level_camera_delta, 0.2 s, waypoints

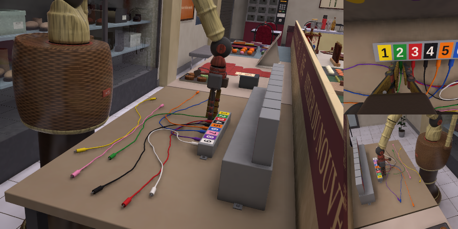R 191 445 1268, -3 100 1, -32 0 -95, 10. Base. Camera 486, 2 34 94, 100 -7 0

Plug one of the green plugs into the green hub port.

R503500500499500496490 B500500500
